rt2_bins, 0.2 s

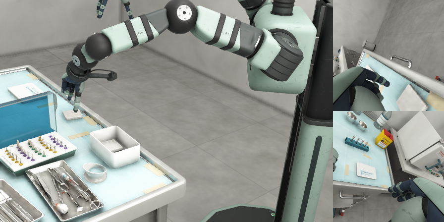R 559 59 1120, 0 0 -100, 100 0 0, 81, tips 13 -10 103, 18 89 104, 3 90 105, -11 90 102. L 646 244 905, 16 8 -98, -51 86 -1, 46, tips 12 1 105, 13 -79 106, 5 -37 63, -8 -34 56. Camera 267 1405 1474, 8 -89 -44, -99 -11 5

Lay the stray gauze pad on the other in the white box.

0 128 128 128 128 128 128 0 128 128 128 128 128 128 128 128 128 128 128 128 129 129 125 128 128 126 108 128 128 128 128 128 128 128 128 128 128 128 128
